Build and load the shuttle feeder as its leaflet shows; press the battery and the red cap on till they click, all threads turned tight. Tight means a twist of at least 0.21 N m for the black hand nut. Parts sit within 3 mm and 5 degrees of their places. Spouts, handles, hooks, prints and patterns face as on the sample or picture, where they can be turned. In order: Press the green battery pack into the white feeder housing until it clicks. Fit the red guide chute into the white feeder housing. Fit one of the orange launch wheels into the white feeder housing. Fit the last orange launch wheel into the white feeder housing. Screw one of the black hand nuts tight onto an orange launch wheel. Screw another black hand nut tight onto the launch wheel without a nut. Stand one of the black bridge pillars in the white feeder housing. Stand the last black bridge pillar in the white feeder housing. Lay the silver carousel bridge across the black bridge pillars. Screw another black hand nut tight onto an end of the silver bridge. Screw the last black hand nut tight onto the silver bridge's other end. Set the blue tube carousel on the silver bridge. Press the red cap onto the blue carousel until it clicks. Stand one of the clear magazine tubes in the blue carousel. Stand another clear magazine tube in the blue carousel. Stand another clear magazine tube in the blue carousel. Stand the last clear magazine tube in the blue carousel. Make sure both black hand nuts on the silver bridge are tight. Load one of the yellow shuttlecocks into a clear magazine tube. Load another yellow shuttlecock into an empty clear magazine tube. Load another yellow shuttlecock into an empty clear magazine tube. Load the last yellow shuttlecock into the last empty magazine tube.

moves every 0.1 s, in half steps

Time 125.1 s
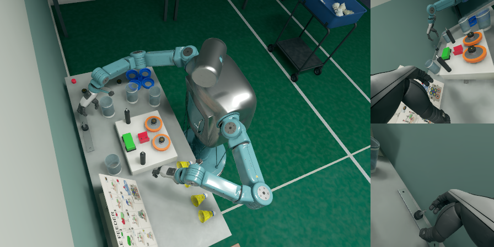C559 R407802441501600500425500434050t515514624i521579626m504579625e465772512 L514783346500600500594500465085t515503625i521403626m504404625e605749321

R450570456499538503500
R459572464499536503500
R475564477501528502500
R488548490501518502500
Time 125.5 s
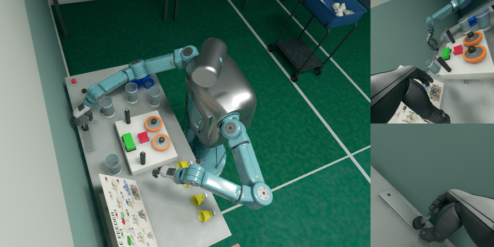C559 R397817431500600500409500457050t515514624i521579626m504579625e466775497 L514783346500600500594500465085t515503625i521403626m504404625e605749321

R495528498501510502500
hold
hold
hold
Rt500504500i500498500
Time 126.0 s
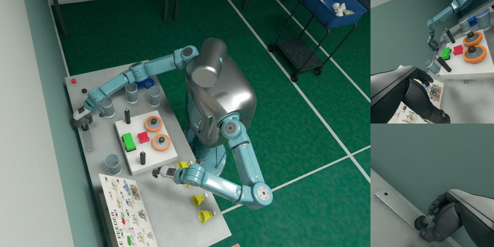C559 R397821431500600500408500462050t515514624i521579626m504579625e467776496 L514783346500600500594500465085t515503625i521403626m504404625e605749321

Rt501514499i500492499m500496500
Rt500504500i500498500m500499500
Rt501513498i500491499m500495499
R498508501t500494500i500502500m500499500e499496503
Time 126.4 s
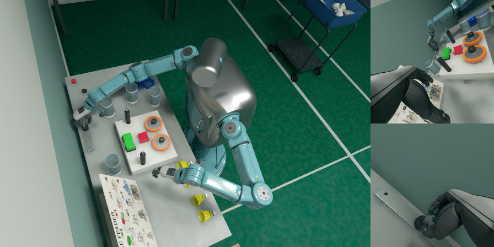C559 R397821431500600500408500461038t515523624i521574625m504577625e467776496 L514783346500600500594500465085t515503625i521403626m504404625e605749321

R498522501e502500499
R498532501m500501501
R500542500499500498500
R500540500t500504500i500496500m500495500
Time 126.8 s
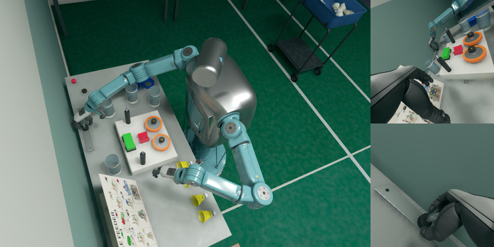C559 R396827431500600500408500462044t515517624i521576625m504576625e468777495 L514783346500600500594500465085t515503625i521403626m504404625e605749321

R500532500t500505501
R500520500i500496500m500495500
R500510500t500504500i500496500m500495500
Rt500504500i500496500m499500500
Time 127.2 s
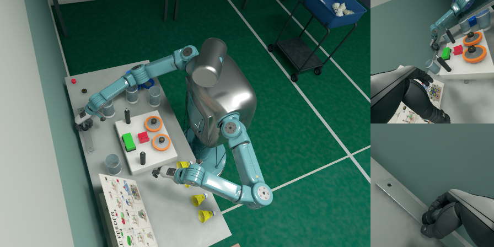C559 R396832431500600500408500461034t515522625i521572625m504571625e469779494 L514783346500600500594500465085t515503625i521403626m504404625e605749321

Rt500505500i500501500m500501500
Rt500504499i500498499m500498499
Rt501515496i499490498m500493498
Rt502520493i499484496m500491497
R500488500t501520494i499486497m500492498
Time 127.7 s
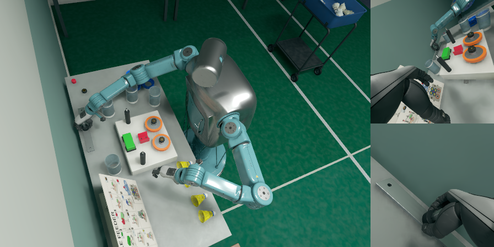C559 R397832431500600500408500461029t516526624i521569625m504570625e469779494 L514783346500600500594500465085t515503625i521403626m504404625e605749321

R500468500i499486497m501492498
R501438497t501521494i499485496m501491498
R508410497t502524492i500483495m501490497
R524400491t503528490i500482494m500489496
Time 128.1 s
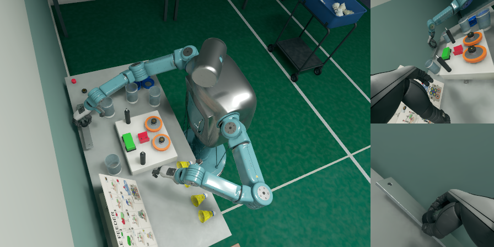C559 R397821431500600500408500461028t515526624i521569625m504569626e467776496 L514783346500600500594500465085t515503625i521403626m504404625e605749321

R546404486t503529490i499481494
R567414478500498500500e492482520
R576422475e492484513
R585430471e494488502
